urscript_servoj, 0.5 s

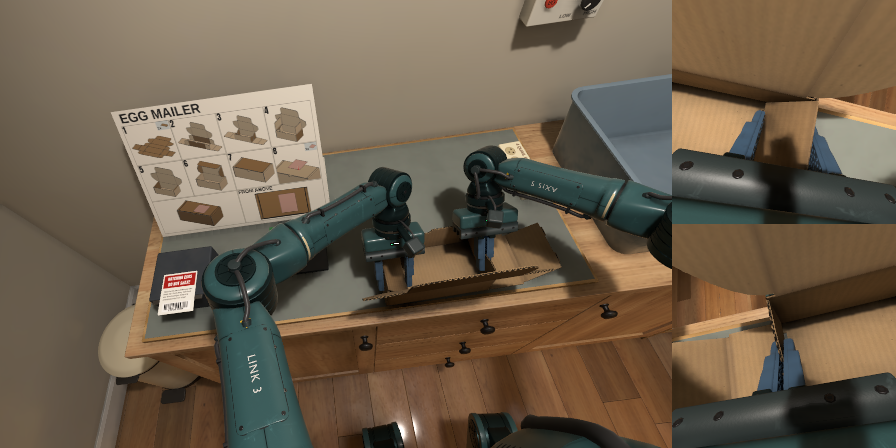R joints 77 15 -96 57 -71 104 -138, 446 -106 46, -60 -2 -80, -2 100 0, 3. L joints 80 20 -97 74 108 -95 56, 425 84 57, -48 -1 -87, -3 100 1, 46. Torso joints 361. Base. Camera 163 174 718, 53 2 -85, -10 -99 -8
servoj([1.3504, 0.2585, -1.6757, 0.9945, -1.2388, 1.8071, -2.4091]) # right
rq_move(249) # right
servoj([1.4040, 0.3416, -1.6918, 1.2873, 1.8820, -1.6526, 0.9735]) # left
rq_move(149) # left
set_torso([0.361])
set_base([0.000, 0.000, 0.0000])

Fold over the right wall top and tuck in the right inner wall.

servoj([1.3387, 0.2463, -1.6757, 0.9644, -1.2264, 1.8166, -2.4147]) # right
rq_move(248) # right
servoj([1.3746, 0.3652, -1.6980, 1.2895, 1.8689, -1.6324, 0.9337]) # left
rq_move(194) # left
set_torso([0.360])
set_base([0.000, 0.000, -0.0001])
